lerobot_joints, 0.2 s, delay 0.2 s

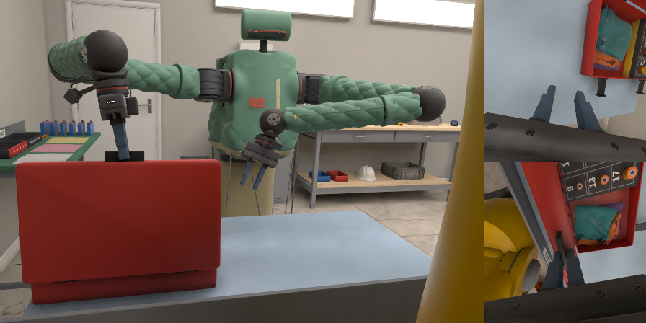R joints 104 64 -101 89 -79 83 -66, 836 -521 338, 11 15 -98, -99 1 -11, 8. L joints 89 21 -100 123 62 -64 104, 572 -174 184, 23 -38 -89, -13 -92 36, 32. Torso joints 759. Base. Camera 1623 -450 504, -95 23 -22, 22 97 4
{"right_j1.pos": 104.5, "right_j2.pos": 64.4, "right_j3.pos": -100.8, "right_j4.pos": 88.8, "right_j5.pos": -78.8, "right_j6.pos": 82.9, "right_j7.pos": -66.3, "right_grip.pos": 7, "left_j1.pos": 88.6, "left_j2.pos": 20.9, "left_j3.pos": -99.9, "left_j4.pos": 123.2, "left_j5.pos": 62.4, "left_j6.pos": -63.5, "left_j7.pos": 104.4, "left_grip.pos": 29, "t1.pos": 758.7, "forward.pos": 0.0, "left.pos": 0.0, "turn_left.pos": 0.0}

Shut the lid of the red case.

{"right_j1.pos": 103.8, "right_j2.pos": 73.1, "right_j3.pos": -99.3, "right_j4.pos": 101.7, "right_j5.pos": -85.8, "right_j6.pos": 73.8, "right_j7.pos": -61.9, "right_grip.pos": 7, "left_j1.pos": 88.6, "left_j2.pos": 21.0, "left_j3.pos": -99.9, "left_j4.pos": 123.2, "left_j5.pos": 62.4, "left_j6.pos": -63.4, "left_j7.pos": 104.4, "left_grip.pos": 29, "t1.pos": 758.7, "forward.pos": -0.1, "left.pos": 0.0, "turn_left.pos": 0.0}
